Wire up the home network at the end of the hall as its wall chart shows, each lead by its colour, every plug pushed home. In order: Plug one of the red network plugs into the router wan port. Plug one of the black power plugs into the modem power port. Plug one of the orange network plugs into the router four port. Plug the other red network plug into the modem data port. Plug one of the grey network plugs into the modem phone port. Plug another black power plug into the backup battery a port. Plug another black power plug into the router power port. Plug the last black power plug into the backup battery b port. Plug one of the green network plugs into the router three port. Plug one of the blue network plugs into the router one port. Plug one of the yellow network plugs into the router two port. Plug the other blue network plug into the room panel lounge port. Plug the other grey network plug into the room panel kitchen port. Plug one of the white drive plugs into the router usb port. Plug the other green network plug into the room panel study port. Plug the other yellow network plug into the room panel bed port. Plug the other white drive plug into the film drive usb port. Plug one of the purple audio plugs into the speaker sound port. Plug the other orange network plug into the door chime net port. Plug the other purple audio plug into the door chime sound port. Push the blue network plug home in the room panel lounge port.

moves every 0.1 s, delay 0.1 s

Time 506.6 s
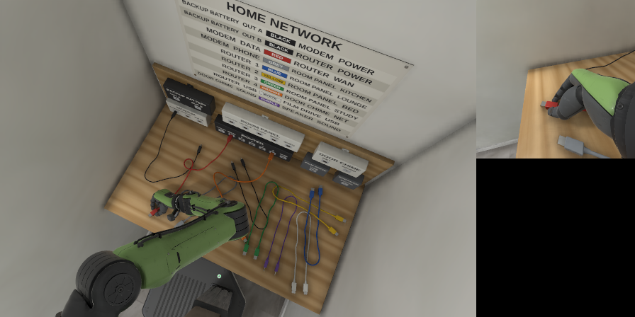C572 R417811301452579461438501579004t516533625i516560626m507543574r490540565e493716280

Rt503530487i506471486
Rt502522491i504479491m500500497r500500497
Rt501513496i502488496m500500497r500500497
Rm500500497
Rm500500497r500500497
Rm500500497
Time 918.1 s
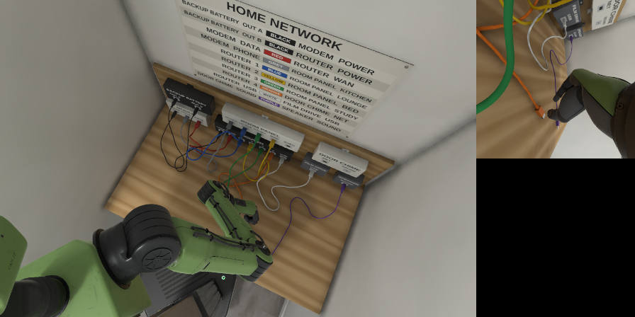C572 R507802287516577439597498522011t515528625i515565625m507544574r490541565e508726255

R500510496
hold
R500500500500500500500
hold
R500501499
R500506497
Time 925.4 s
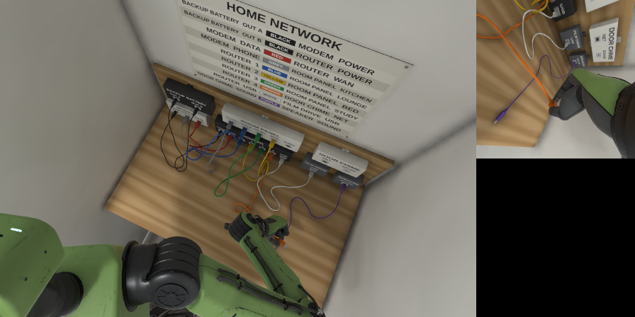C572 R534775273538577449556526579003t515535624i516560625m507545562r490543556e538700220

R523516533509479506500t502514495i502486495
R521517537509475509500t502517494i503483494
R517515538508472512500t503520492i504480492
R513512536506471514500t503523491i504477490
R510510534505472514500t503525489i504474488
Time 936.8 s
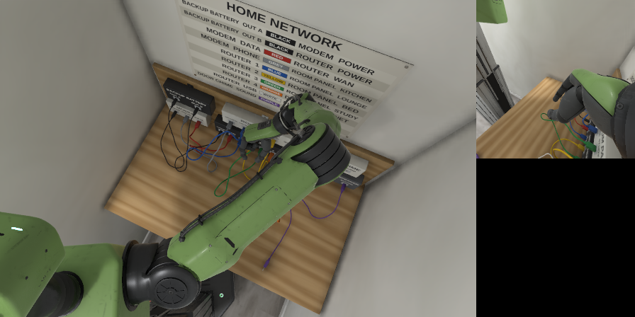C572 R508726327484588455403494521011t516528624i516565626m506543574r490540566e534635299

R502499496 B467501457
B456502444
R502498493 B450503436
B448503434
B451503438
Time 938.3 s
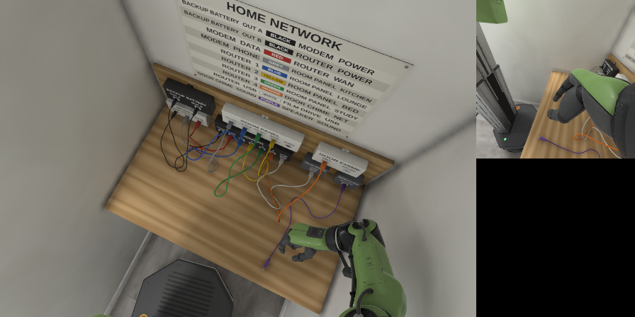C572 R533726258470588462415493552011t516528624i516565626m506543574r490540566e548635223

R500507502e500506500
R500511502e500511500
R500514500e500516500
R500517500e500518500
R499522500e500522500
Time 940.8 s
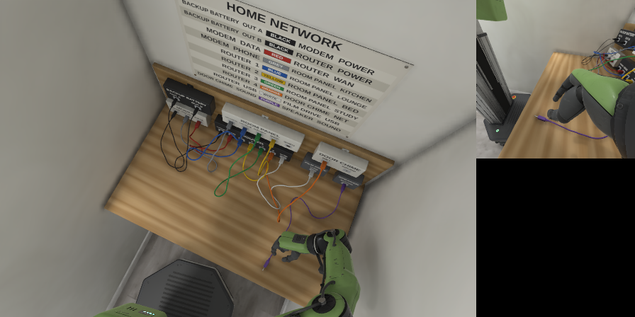C572 R533783259471588462415494552011t516528624i516565626m506543574r490540566e548689223

R500523501e500523500
R500522501e500522500
R500521501e500522500
R500519501e500521499
R500514501e500517499
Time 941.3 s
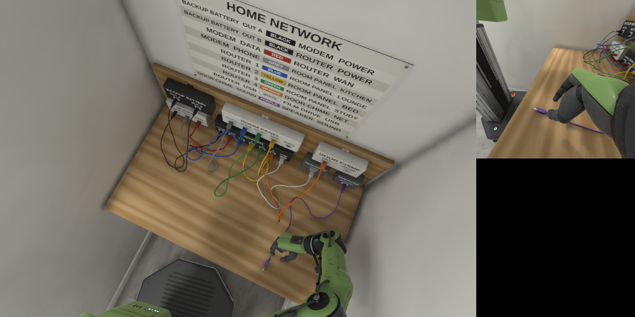C572 R533795259471588462415494552011t516528624i516565626m506543574r490540566e548704223

R500509500e500511499
R499505499e500505500
hold
hold
hold
R491499498495499501500t499502500i500496499
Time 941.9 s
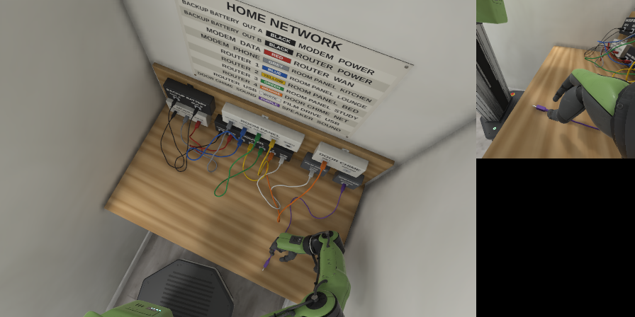C572 R533798259470588462415494552011t516528624i516565626m506543574r490540566e548707223

R483498496490498501500t501514496i502485495m500500499r500501498
R482507495492498500500t500503500i500496499m500500501r500501500
R488517493t501513496i502488496m500500498r500500499
R493520493501500499500t499494502i499508503m500500501r500500501
R497516495502500498500t500505499i500497499m500500499r500500499
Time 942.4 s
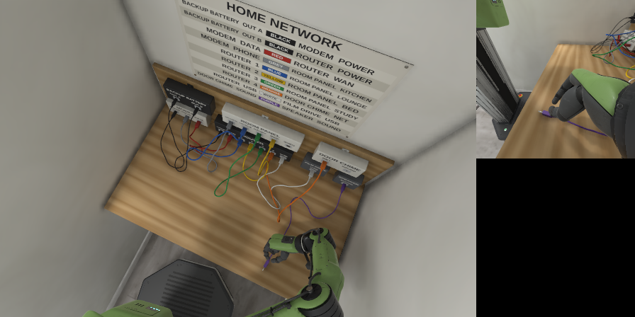C572 R526802256471584453414498550000t516539622i517553622m506543573r490541565e547708227

R498508497t499492503i498509503m500500502r500500501
Rm500500501
R500500500
Rt500498500
Ri500501500
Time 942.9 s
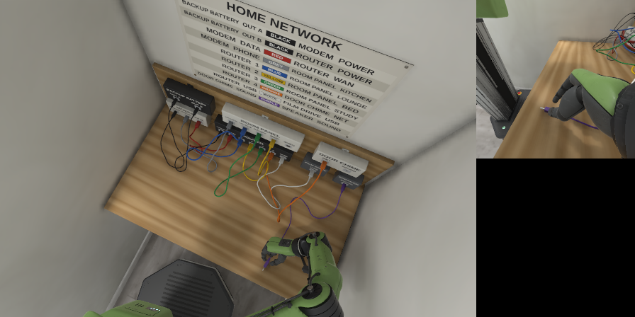C572 R526805255473585455414499550006t515532625i515562626m506543574r490540566e547708228

hold
hold
hold
hold
R499506499502502499500
R498512498503504498500
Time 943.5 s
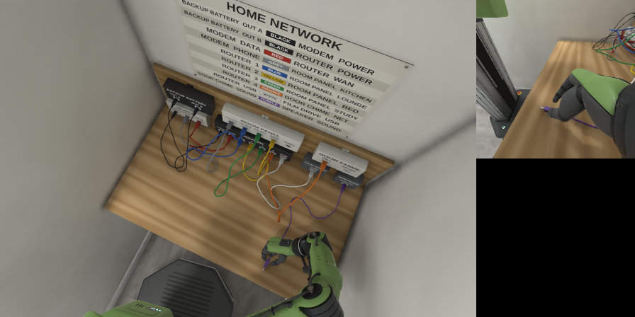C572 R526805255473585455414499551007t515531624i515562626m506543574r490540566e547708228

R497513497503503498500
R498511497502501498500
R499508499
R499505499501500499500
hold
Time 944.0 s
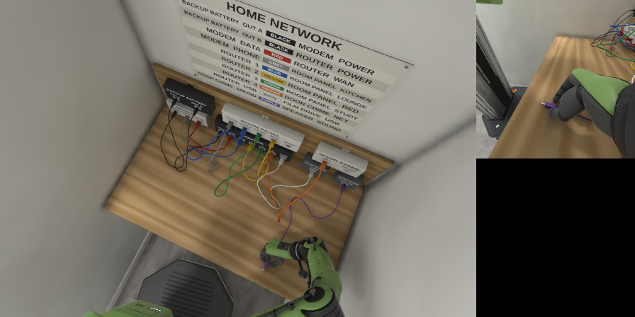C572 R525811254474588459416500554007t515531624i515562626m506543574r490540566e548710226

R499501499t500504500i501495500
hold
Rt499504500i500494500
Rt499505500i500494500
hold
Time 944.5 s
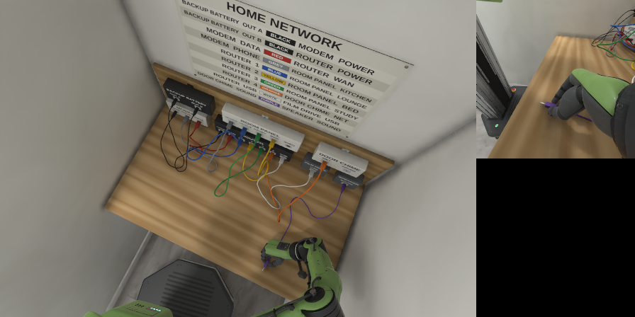C572 R525811254475588460415500553002t516533625i516558626m506543574r490540566e548710226

Rt499506498i501493497
Rt500517493i503483492m500500497r500500498
Rt502528488i505474487r500500497
Rt502530486i505473486m500500497r500500497
Rm500500497r500500497
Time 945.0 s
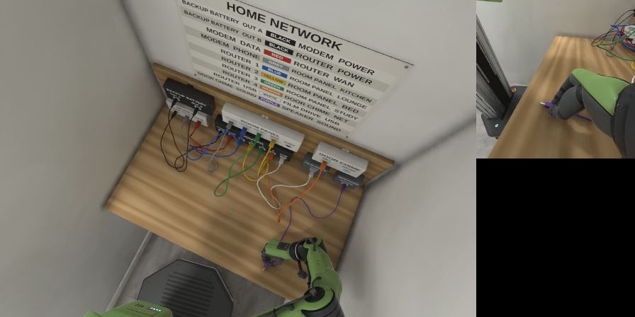C572 R525811254475588460415500553000t516535624i516555625m506543572r490541563e548710226

Rt502529487i505473486m500500497r500500497
Rm500500497r500500497
Rm500500497r500500497
R501496500499500501500
R502489501497500503500m500500497r500501498
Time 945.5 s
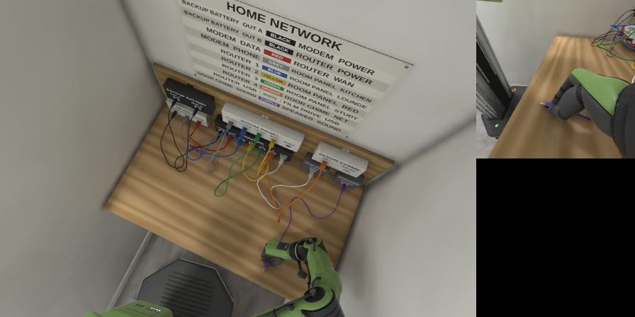C572 R525811254474588459416500554000t516536624i516555625m506544567r490541558e548710226

R502479504495500504500t502521492i504479491m500500497r500501498
R501470508495499504500t502513496i502487495m500500497
R493471518500494499500m500501498r500501499
R478479530509488490500
R472488531513486486500m500501499r500501499
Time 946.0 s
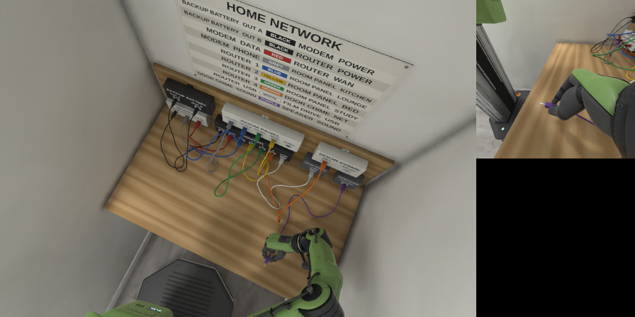C572 R524799259476586456413500549000t516535624i516556626m507544563r490542556e546705228

R477494523512489488500t502516494i503484493
R484497514510493491500t502519493i504481492
R488498511509494492500t502522491i504479490
R488498510510495491500t503525490i505476489
R486498510511495491500t502517494i503483493
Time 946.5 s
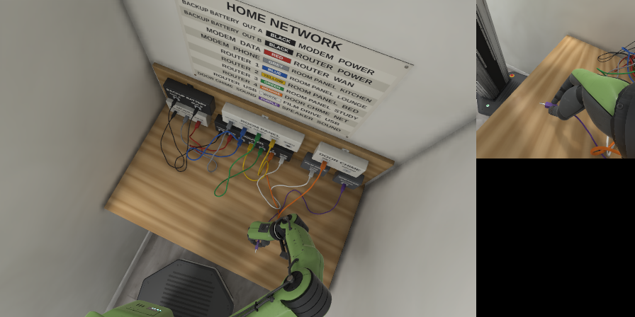C572 R515797270501596472407511534000t516535624i516555625m507545563r490543556e535692236

R486498509513496491500t502514495i503486494
R489500508513498493500t501513496i502487495
R491500507513499493500t501515495i502486494
R492499506513500493500t502513496i502487495
R493497505513500493500
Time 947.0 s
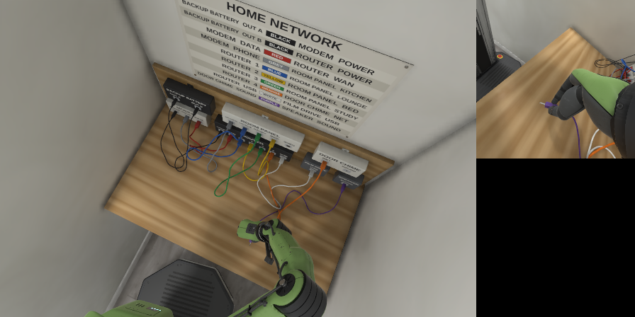C572 R509797276518598497408518533000t516535624i516555625m507545563r490543556e531684235

R494497505513500493500
R495498505512501492500
R496497505512502492500
R497496504512502492500
R499495504511502492500
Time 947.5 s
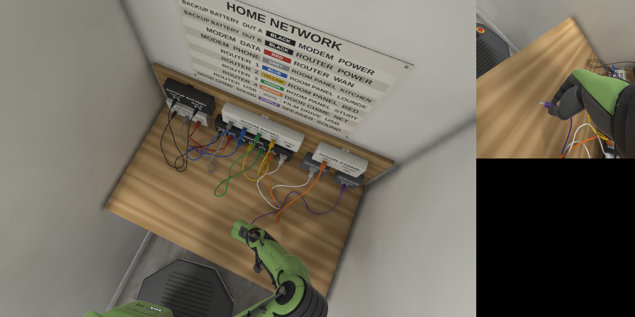C572 R507795279532593518411523540000t517535624i517555625m507545563r490543556e531681231

R501494503511502492500
R501494503511503492500
R503493503510504491500
R504492503510504491500
R507491504511505491500
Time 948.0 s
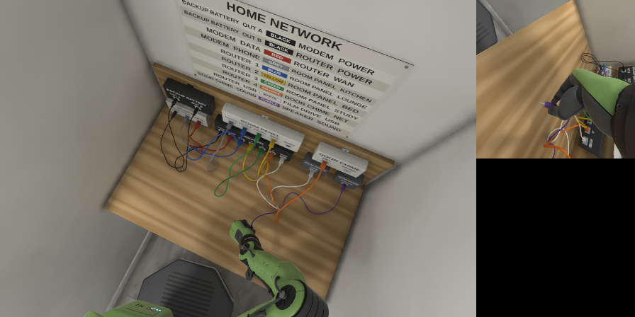C572 R509791281546583531417528549000t517535624i517555625m507545563r490543556e530679230

R512490506511506491500
R516491508511508492500
R519492508511509494500
R521493507510510495500
R522493506510511495500
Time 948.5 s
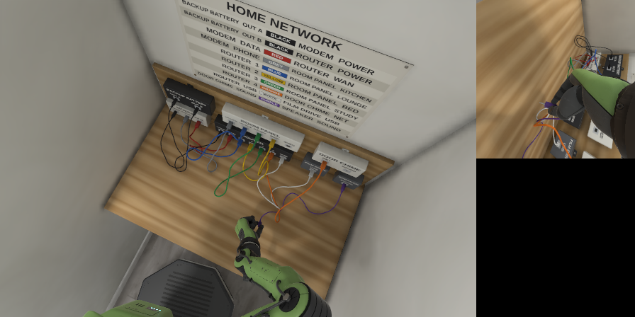C572 R517786285562568539429527565000t517535624i517555625m507545563r490543556e532681229

R528494502512514496500
R538496495514521497500
R542500487514525499500t502515495i502486495
R539504481512524500500t502518493i502483493
R527504484508518500500t503521492i503480491
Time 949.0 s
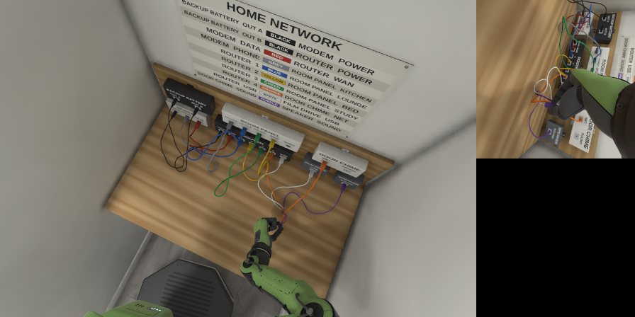C572 R537785281578557527461510591000t517535624i517556626m507545563r490543556e546696217

R512502491503509499500t503523490i504477489
Rt502521492i504479491
Rt501513496i502487495
hold
B501500505
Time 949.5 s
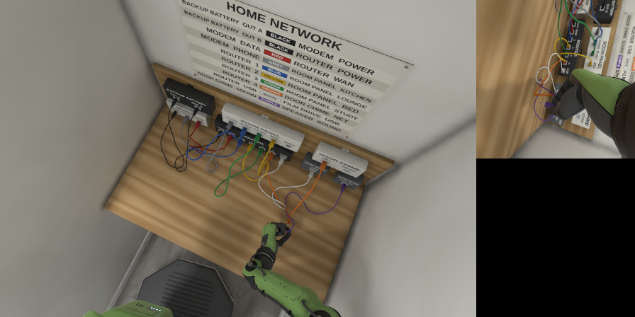C572 R540785279580556522468508594000t517535624i516556625m507545563r490543556e547698215

B503500518
R499500502 B507500537
B510500553
R499501503 B512501562
B512501562
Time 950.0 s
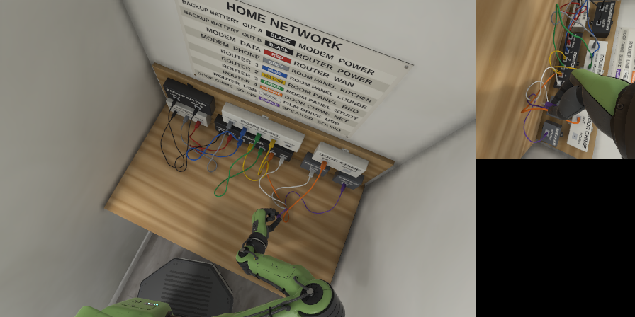C572 R530785295577556532457508590000t517535624i516556625m507545563r490543556e545698230

B511501555
B508500541
B505500524
R500499498
R501499498
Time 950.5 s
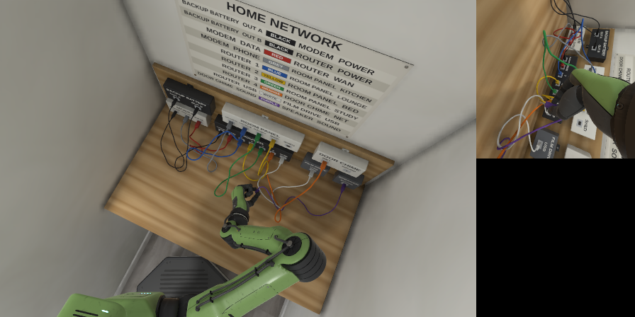C572 R513785315571556543444508582000t517535624i516556625m507545563r490543556e536698256

hold
hold
hold
hold
R506494500504505502500
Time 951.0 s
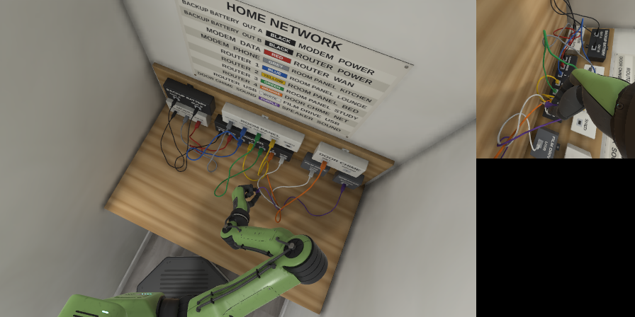C572 R514785314571556543444508583000t517535624i516556625m507545563r490543556e537698255

R514488500508510505500
R521482500513515508500
R525478500516518510500
R525475499519520512500
R524474499520521514500t502517494i503484494
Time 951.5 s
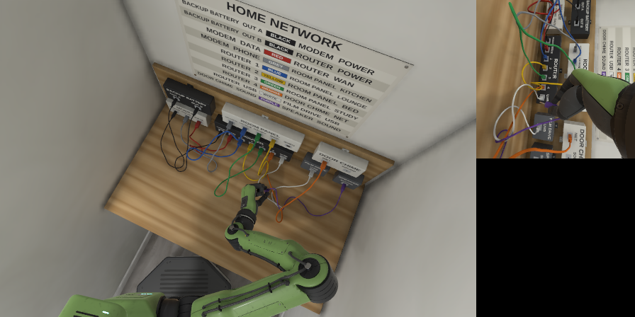C572 R523777314573557537466484593000t517535624i516556625m507545563r490543556e545705244

R522475498521520516500t502519493i504481492
R521475498521519516500t502522491i504479490
R524476499521520516500t502525490i503476488
R528478501521520515500t503527488i503473486
R533480502521521514500t504528487i505472486
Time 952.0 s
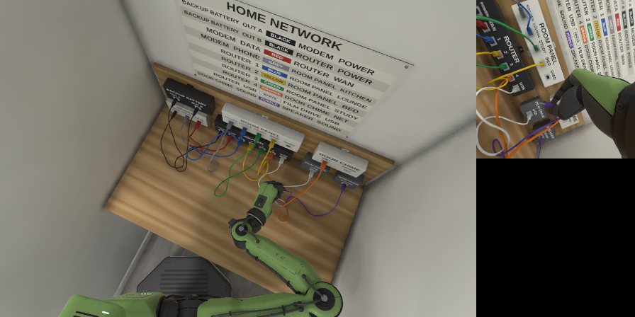C572 R537765313567566534515443581000t516535624i516555625m507545563r490543556e553727226

R538482502521522513500i505473486
R540484500521523513500
R540487498520522513500
R539490497520522513500
R537493496520522513500
